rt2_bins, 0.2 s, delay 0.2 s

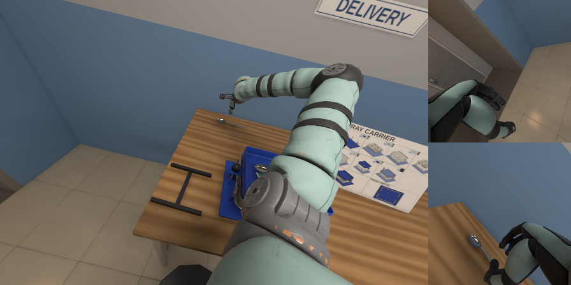R 409 -706 160, 6 -11 -99, 48 -87 13, 14, tips 14 21 91, 15 58 92, 6 37 62. L 456 432 222, 0 0 -100, -100 -4 0, 32, tips 12 -17 105, 18 -62 105, 4 -62 106. Base. Head -56 35. Camera 156 -74 514, 32 -68 -66, -81 -56 18

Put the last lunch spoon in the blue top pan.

0 137 108 113 128 127 126 212 128 128 128 128 128 128 128 128 128 128 128 128 128 128 128 154 128 128 128 128 128 128 128 128 128 128 128 128 128 128
